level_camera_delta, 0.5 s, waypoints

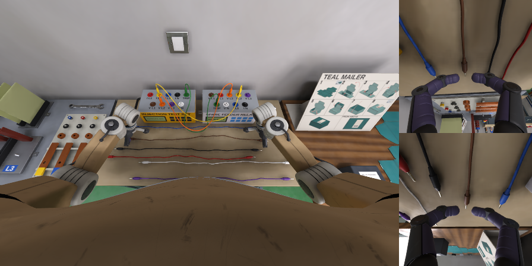R 336 637 288, 39 92 -4, 10 0 100, 21, tips 0 -19 130, 0 18 131. L -366 638 299, -39 92 2, -5 0 -100, 21, tips 0 19 130, 0 -18 130. Base. Head 0 63. Camera 671, 0 89 45, 100 0 0

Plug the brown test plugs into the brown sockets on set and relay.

R500534504501502500501i500500500 L499533502500500500499t500500500i500499501 B500500500 E499499
